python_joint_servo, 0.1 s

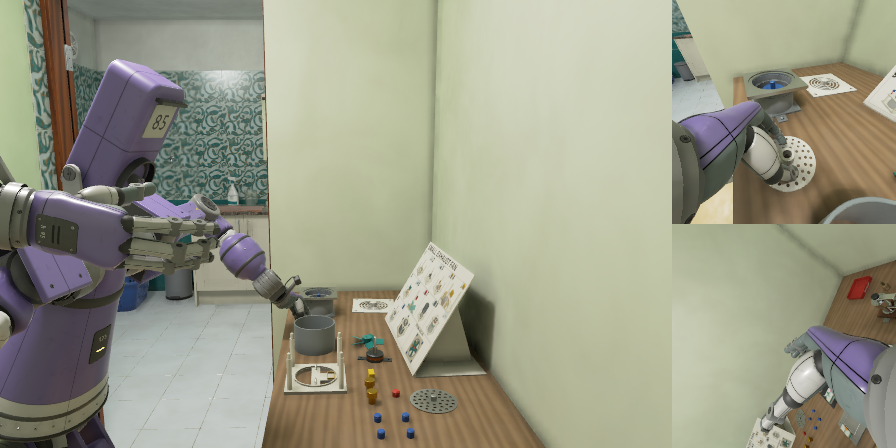R joints 46 66 36 113 98 -76 103, 427 -343 1379, 43 90 2, 84 -40 -36, 96, tips 15 -12 123, 21 106 124, 4 106 125, -13 107 122. L joints 82 102 -105 107 18 -51 163, 319 625 882, 51 9 -86, 17 -98 0, 24, tips 16 -19 124, 15 -72 125, 6 -43 74, -10 -40 66. Torso joints 464. Base. Camera 716 -848 1455, -20 97 -16, 98 20 -1
right.servo_j([0.807, 1.149, 0.632, 1.970, 1.714, -1.335, 1.792])
right.gripper.move(0.096)
right.move_thumb(0.015, -0.012, 0.123)
right.move_index(0.021, 0.106, 0.124)
right.move_middle(0.004, 0.106, 0.125)
right.move_ring(-0.013, 0.107, 0.122)
left.servo_j([1.436, 1.780, -1.829, 1.875, 0.320, -0.899, 2.839])
left.gripper.move(0.024)
left.move_thumb(0.016, -0.019, 0.124)
left.move_index(0.015, -0.072, 0.125)
left.move_middle(0.006, -0.043, 0.074)
left.move_ring(-0.010, -0.040, 0.066)
torso.move(0.464)
base.move(0.000, 0.000, 0.000)

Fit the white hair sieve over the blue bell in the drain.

left.servo_j([1.431, 1.773, -1.840, 1.866, 0.302, -0.885, 2.855])
left.gripper.move(0.019)
left.move_thumb(0.015, -0.023, 0.124)
left.move_index(0.015, -0.068, 0.125)
left.move_middle(0.006, -0.044, 0.074)
